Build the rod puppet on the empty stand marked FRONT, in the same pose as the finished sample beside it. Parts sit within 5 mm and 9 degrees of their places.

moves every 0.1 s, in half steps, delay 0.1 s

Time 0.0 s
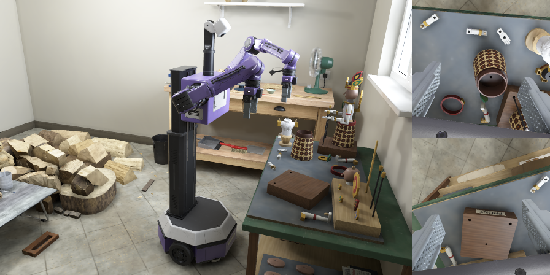C519 R556600614500600500541500591094e482581597 L614598688500600501541499591094e575533762

hold
R500494500 L500494500
R500482500e500482500 L500482500e500482500
R500464500e500464500 L500464500e500464500
R500446500e500448500 L500446500e500450500
R499438503e503444501 L499438503e498446501
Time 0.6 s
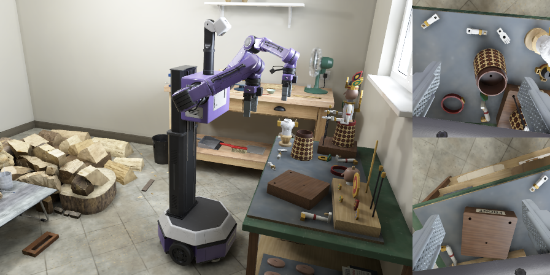C519 R556598614500600500541500591094e482578597 L614596688500600501541499591094e574531762

R499440503e503444501 L499440503e498448501
R500446500e500448500 L500446500e498450501
R500450500e500450500 L500450500e500450500
R500450500e500450500 L500452500e500450500
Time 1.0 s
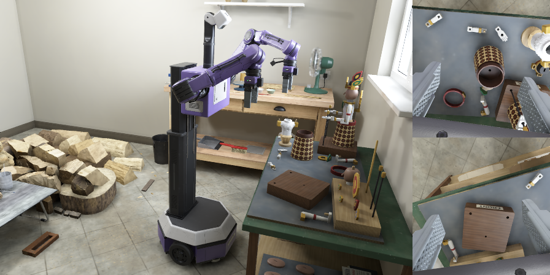C519 R556587614500600500541500591094e482569598 L614585689500600501541499591094e574522762

R500458500e497454499 L500460500e502450499
R500474500e497468499 L500474500e502462499
hold
hold
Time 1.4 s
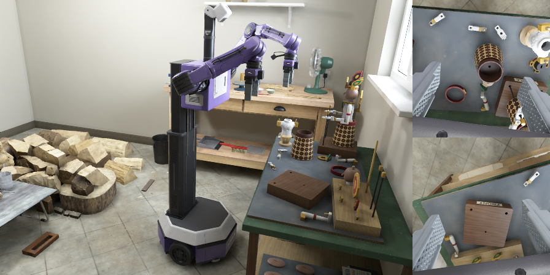C519 R556579614500600500541500591094e482561597 L614577688500600501541499591094e574513762

hold
hold
hold
hold
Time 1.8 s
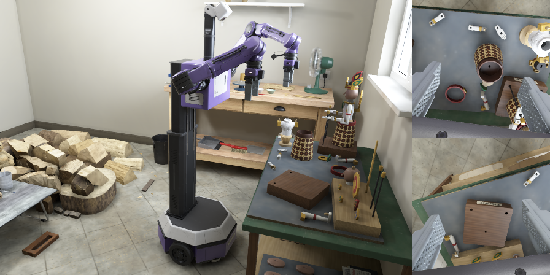C519 R556579614500600500541500591094e482560597 L614577688500600501541499591094e574512762

B493500500
B478500500
B464500500
B457500500
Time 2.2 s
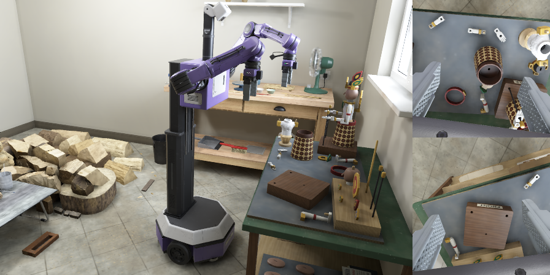C519 R554580614499600500541500591094e479560599 L612578689499600501541499591094e571512763

B460500500
B472500500
hold
B499500494
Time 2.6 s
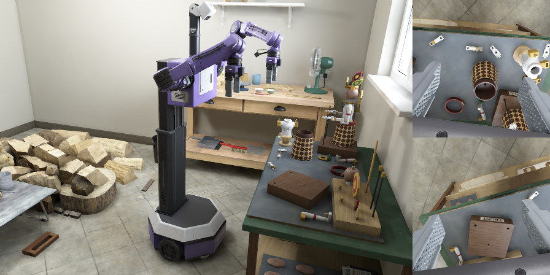C519 R536578623501600500541500591094e464560606 L593576698501600500541499591094e556512770

B502500484
B501500472
R486494503 B500500461
L487494501 B499500452
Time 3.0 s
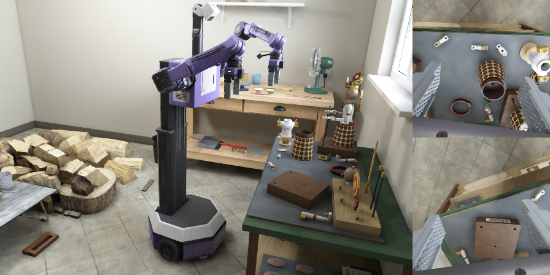C519 R532579619499600500546500589094e458560606 L594578690500600501546500589094e558512767

B499500444
R503502496 B500500437
B501500431
L499500498 B501500426
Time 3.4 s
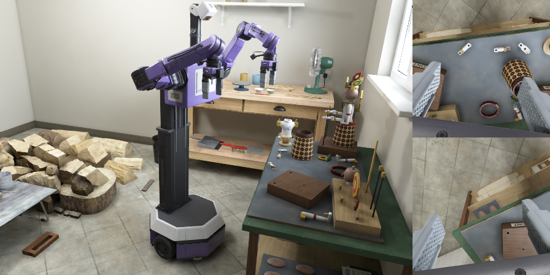C519 R512579613500600500559500581094e437560612 L584577674500600501559499581094e561512754

B500500422
B499500419
B500500418
B500500419
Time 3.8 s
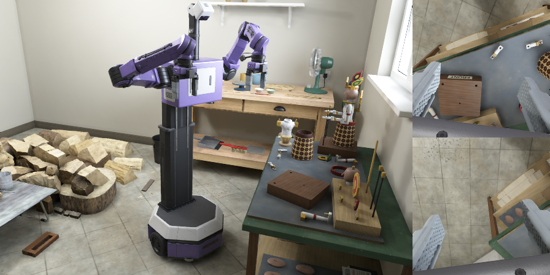C519 R478579608500600500578500563094e408560625 L563577649501600501578499563094e561513734

R501500501 B500500421
B500500424
B500500429
B500500435
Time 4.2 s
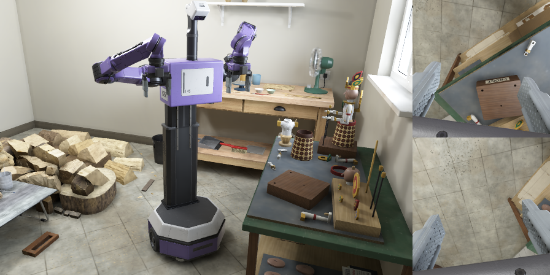C519 R447579612500600500590500543094e383560644 L540577631501600501590499543094e558513715

B500500442
B500500450
L504500502 B500500459
R503500499 B500500469
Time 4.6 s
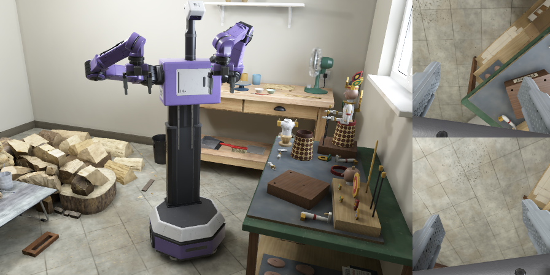C519 R426579619500600500596500528094e367560663 L521577623501600500596499528094e552513702

L504498501 B500500480
R504500499 B500500490
B503500498
R504498499 L504500499 B511500500
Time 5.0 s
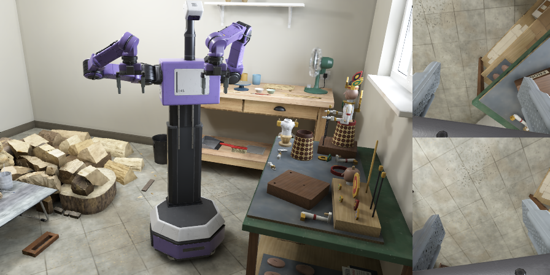C519 R420579622500600500597500523094e363560670 L515577621501600500597499523094e549512697

B522500501
R502502492 B532500500
B541500500
B549500500
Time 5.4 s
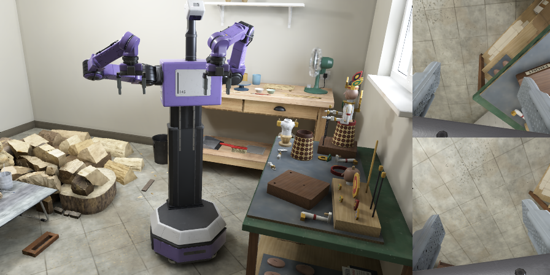C519 R422579614500600500597500523094e365560662 L517577614501600500597499523094e551512689

L501502498 B556500500
B562500500
B566500500
B569500500
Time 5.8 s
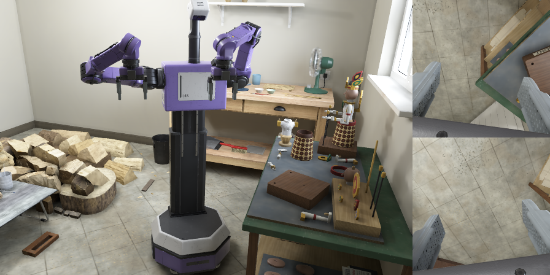C519 R428579591500600500597500523094e370560639 L522577591501600500597499523094e557512666

B569500500
B568500500
B566500500
B562500499
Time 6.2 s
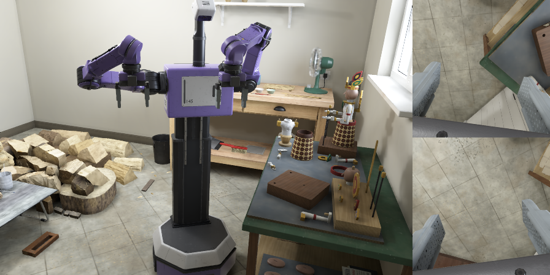C519 R435579558500600500597500523094e377560611 L530577558501600500597499523094e563512638

B556500499
B549500500
B541500500
B532500500
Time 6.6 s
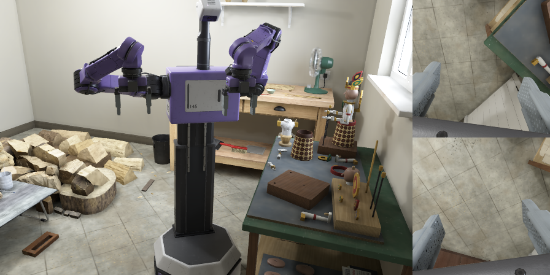C519 R441579536500600500597500523094e382560587 L535577535501600501597499523094e569512614

B523500500
B512500500
hold
hold
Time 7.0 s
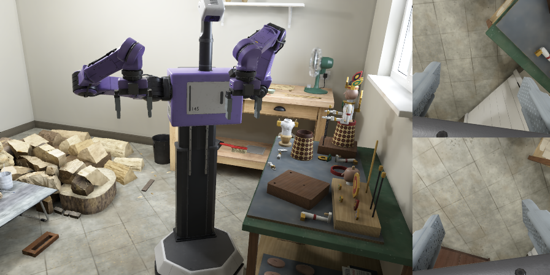C519 R443579527500600501597500523094e384560577 L537578527501600501597499523094e571512604

hold
hold
hold
E502500
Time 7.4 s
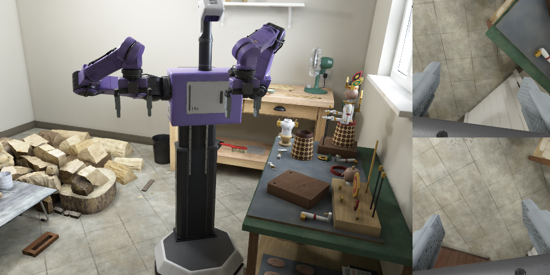C519 R442579529500600500597500523094e384560577 L537577528501600500597499523094e571512604

E516501
E542502
E576503
E608504
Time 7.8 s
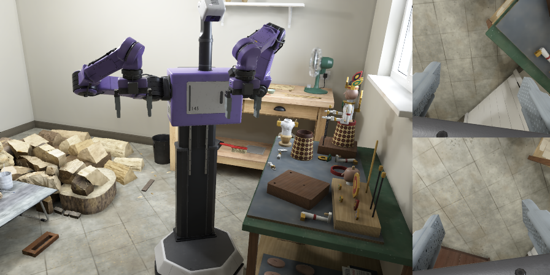C519 R442579529500600500597500523094e384560577 L537577528501600500597499523094e571512604

E633505
E646505
E647506
E636505
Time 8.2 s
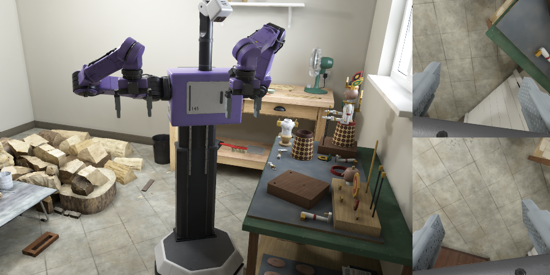C519 R442579528500600500597500523094e384560577 L537577528501600500597499523094e571512604

E613504
E580503
hold
hold
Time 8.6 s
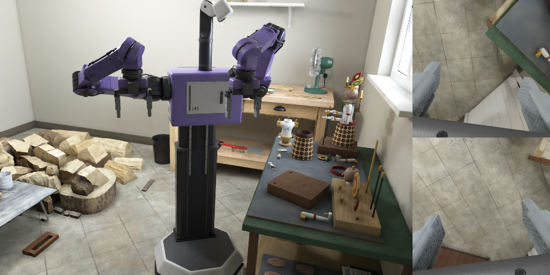C519 R442579528500600500597500523094e384560577 L537577528501600500597499523094e571512604

hold
hold
hold
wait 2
L529502507500502500474
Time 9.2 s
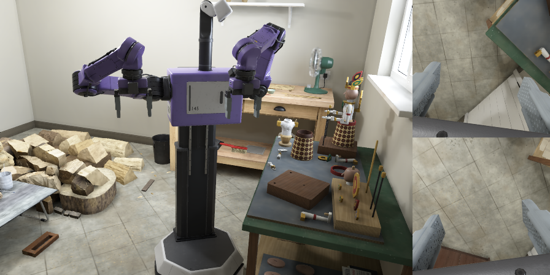C519 R442579528500600500597500523094e384560577 L537577528501600500597499523094e571512604

L564504515
L609506526502506500500
L639508535502508500500
L659512539504512500500e600504548
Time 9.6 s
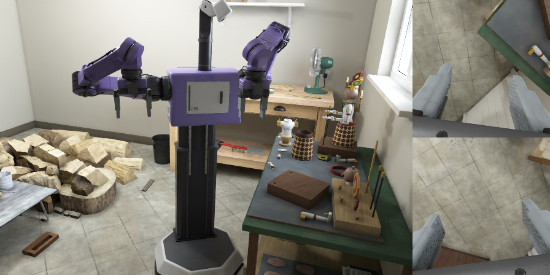C519 R442579528500600500597500523094e384560577 L545578530501600500598499521068e577511607

L665512540506516497500e602512549
L667514540506518497500e598520548
L667514542508520497500e592526548
L668514542508522499500e585532545
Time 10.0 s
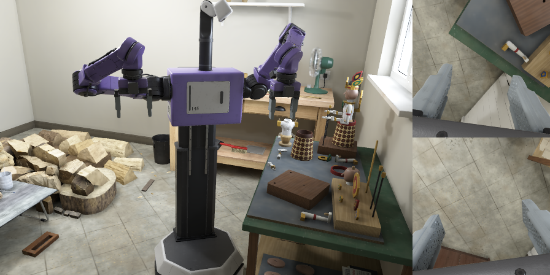C519 R442579528500600500597500523094e384560577 L577580537501600503599498511068e594513616

L669514542508522499500e579536542
L669514542508524497500e573540540
L670514542508524497500e566544535
L670516542508524497500e562548530
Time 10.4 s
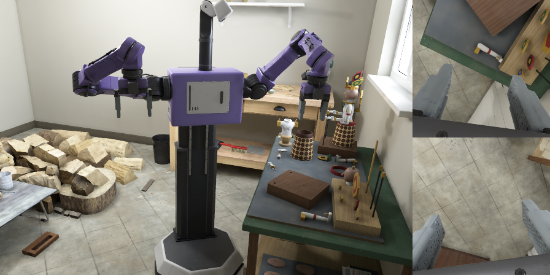C519 R442579528500600500597500523094e384560577 L603582544502600507600498499068e609519623

L670516542508522499500e555548524
L670518544508522499500e550550517
L670520544508522499500e543550509
L670524544508520497500e538552502
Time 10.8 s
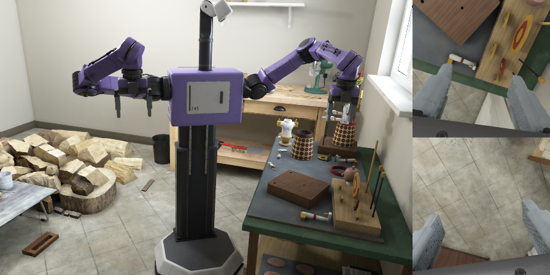C519 R442579528500600500597500523094e384560577 L635585552503599511599499484068e619527628

L668528544508518497500e533552492
L666534544506516497500e531554485
L662540543506514497500
L639554541504512498500
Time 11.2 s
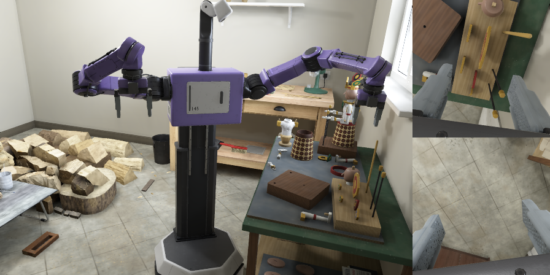C519 R442579528500600500597500523094e384560577 L664590559504599515596500473068e625536628

L611562536504508498500
L567566527
L534556516
L511536507
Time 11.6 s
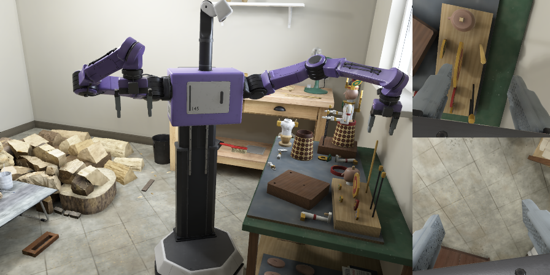C519 R443579528500600500597500523094e384560577 L681601565504598517595501469068e628545623

hold
L500504500
hold
hold
L501526506500500500464
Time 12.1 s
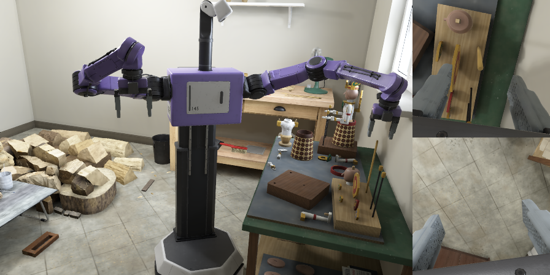C519 R442579528500600500597500523094e384560577 L682604566505598517595500469068e629546624

L499550512
L500566514
L501562512e514524517
L503550510
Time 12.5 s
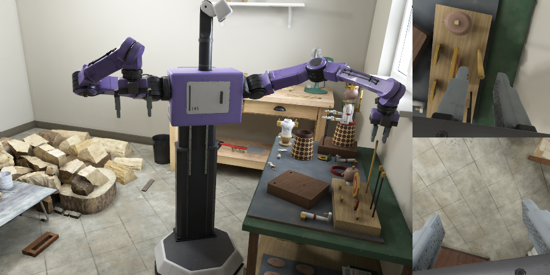C519 R442579528500600500597500523094e384560577 L682610567505598517595500469032e630548626

L503538506
L500522504500500498500
hold
hold
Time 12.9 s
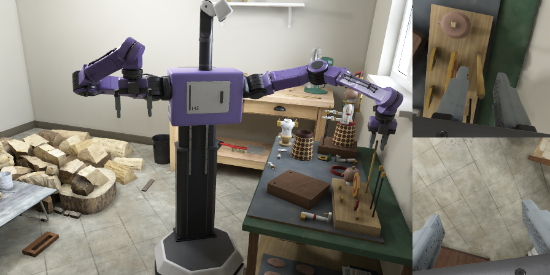C519 R442579528500600500597500523094e384560577 L682619568505598517595500469032e632551627

hold
hold
L500500500500500500468
hold
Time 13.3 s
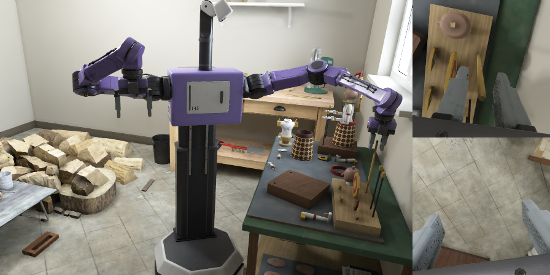C519 R442579528500600500597500523094e384560577 L682619569506598517595499469031e632551628

hold
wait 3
R500510484491488509500 L500486500
R502520466480474518500 L500470500
R506526441467458532500 L500456500
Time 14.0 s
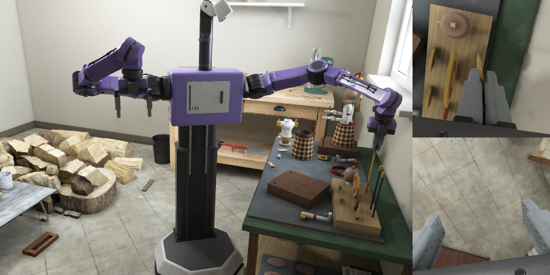C519 R442579528499600499597501524094e384560577 L682619569506598517595500469007e632551628

R512526424458446539500 L500448500
R521518411453438545500 L500434500
R528510406451434548500 L500420500500502500500
R538498407451432550500 L494396501500506500500
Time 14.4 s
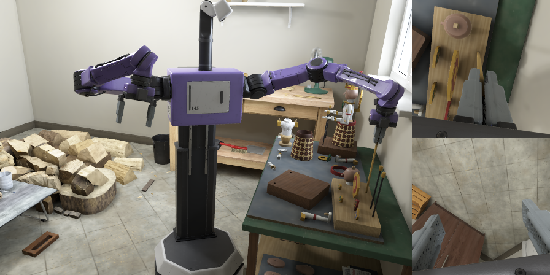C519 R444583518484596479586524544094e387559573 L682611569506598517595500469007e631548628

R549488410453430551500 L482380502500512502500e483464508
R561478417453430553500 L456368507500522502500e485458528
R572472422456430555500 L429372510500530502500
R585466430456432557500 L399388515498536500500
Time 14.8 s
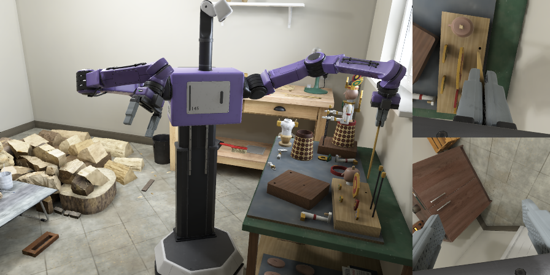C519 R452583500473576441545564561094e392558568 L680590569507599516593500463007e629542630

R594464440456432557500 L375410520498538500500
R605462450456432559500 L355440522500536502500e502496576
R615460461454434559500 L348468523500532504500e523542560
R624462473454436559500 L346498523500522504500e535572543
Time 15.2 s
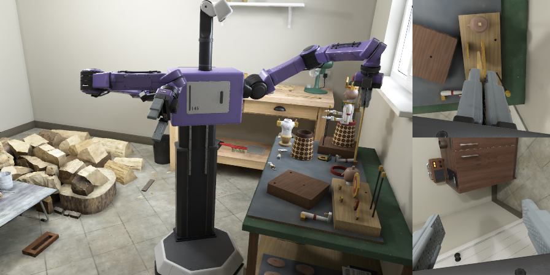C519 R467577489481549415495586550094e398556563 L660573572511599512582498443007e627535642

R633466484454436561500 L350522522500514502500e533574529
R641470499454438561500 L358552523e526568517
R642474513453438563500 L367580520e525574507
R644482527450440562500 L391606518e524586501
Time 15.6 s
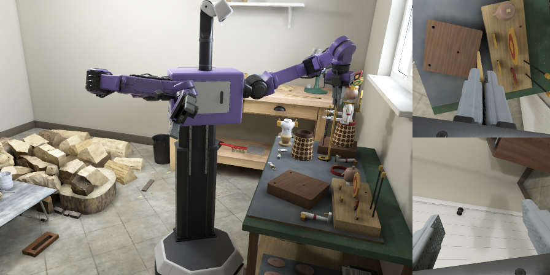C519 R489571485504521402450585516094e405555558 L634576575512599511576498435007e632547649

R647488536450442562500 L421622513e520584502
R650500550448442562500 L453618509
R650508562446444562500 L476602505
R647518577444444560500 L490576503
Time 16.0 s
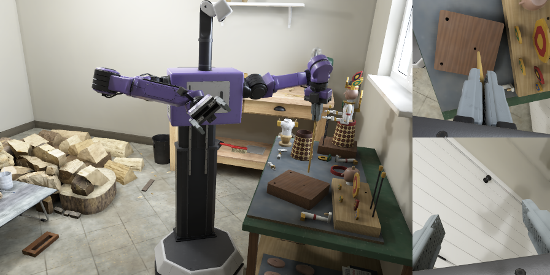C519 R515568491534499406424559472094e414553553 L619595577511599512576499435007e636561649

R640528587444444560500 L494554503
R633540598442444559500 L496530500
R628550605442444557500
R621560614440446555500 L500504500
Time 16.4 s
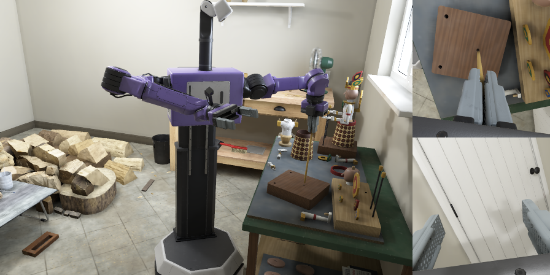C519 R539572505565489425426514434094e424552550 L618606578511599511576499435007e637565651

R614570621437446553500
R600582626435446551500
R591592631435444549500
R577602633433444548500
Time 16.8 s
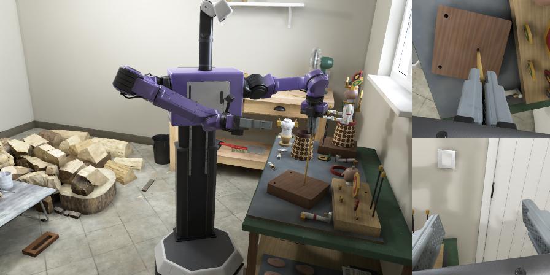C519 R560584525588491454454466418094e436551547 L618606578511599511576499435007e637566651

R565610634432442546500
R553618633432442544500
R540624632432442540500
R528630630432440538500
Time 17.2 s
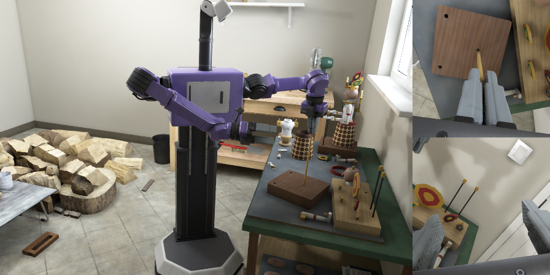C519 R571599545598503483490431428094e448552547 L618606578511599511576499435007e637566651

R516634625431440536500
R505634616433440531500
R493628607437442529500
R489610588448450524500
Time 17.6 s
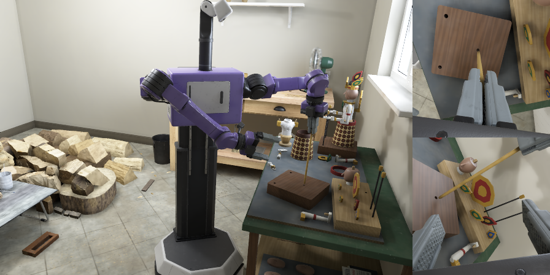C519 R576625570595527515531409472094e462554548 L618606578511599511576499435007e637566651

R487584564460462518500
R492550537477476511500
R494522517
hold
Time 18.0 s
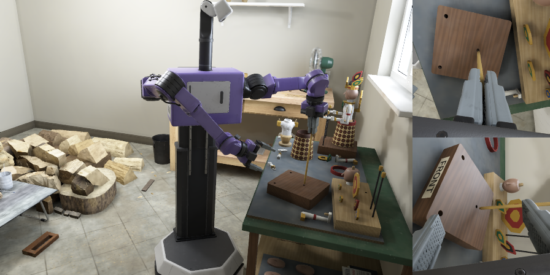C519 R574640582586543528544410504094e472556551 L618606578511599511576499435007e637566651

hold
hold
hold
L500506502502500500500
L500512502
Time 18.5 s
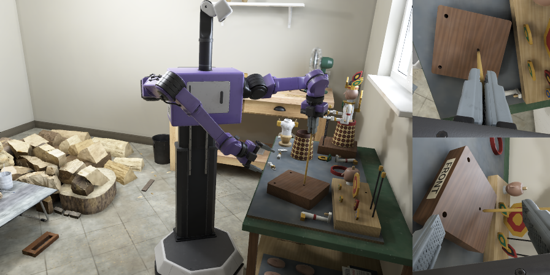C519 R574642583584545530545411508094e472556551 L618606578511599511576499435007e637566651

R500500500 L500518502504500498500
L500518500
L500518500
L498516500
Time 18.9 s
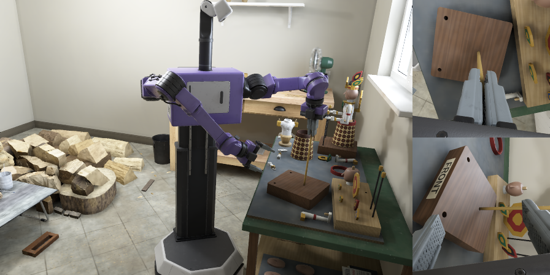C519 R574642583584545530545411507094e472556551 L618608578511598513576500435007e637566650

hold
hold
hold
L500500500
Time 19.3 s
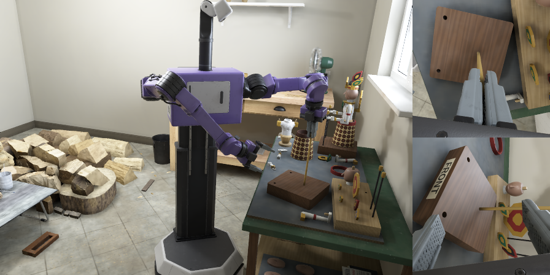C519 R574642583584545530545411507094e472556551 L618611578512598513576500435007e637566650

hold
L500504500
L500522500
L500540500
L500544500
L500536500
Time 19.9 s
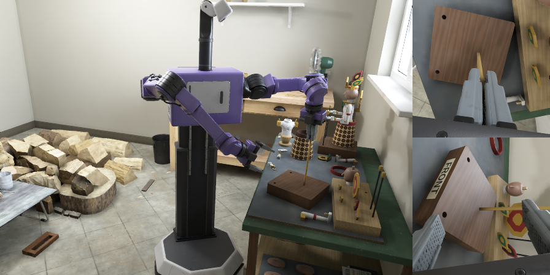C519 R574642583584545530545411507094e472556551 L618615578512598513576500435007e637567651

L500520500
L500508500498500500513
hold
hold
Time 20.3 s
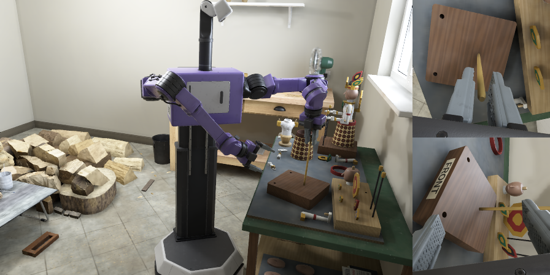C519 R574642583584545530545411507094e472556551 L618619578512598513576500435020e637568651

hold
hold
hold
hold
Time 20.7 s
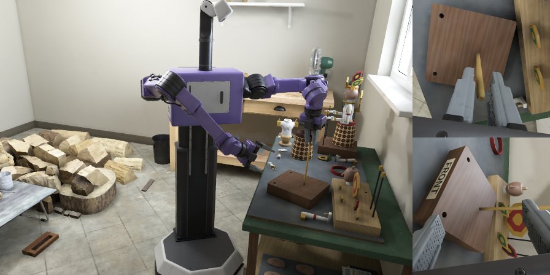C519 R574642583584545530545411507094e472556551 L618619578511599513576500435020e637569651

hold
hold
hold
R477488488496498498500 L496478498
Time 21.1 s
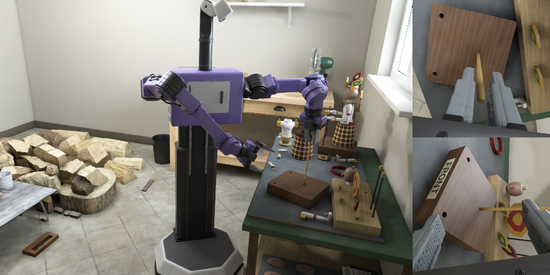C519 R574642583584545530545411507094e472556551 L618619578511599513576499435020e637569651

R451474477490496497500e457460495 L493456495
R417456461479490494500 L491430491
R394446451469482493500 L485422490502502500500
R377438443457476491500 L474430497506510497500
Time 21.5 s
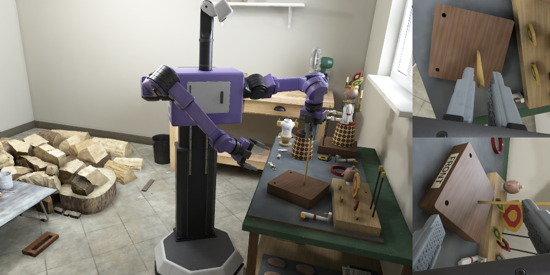C519 R567638580584545529543411513094e466551550 L617613577511599512576499435020e637566650

R371434440446470488500 L456448507511518493540
R369434440438464485500 L431480536523534487540
R369434440432460483500 L413512566536546482540
R369434440428456484500e400418565 L415540604550550482539e488452459
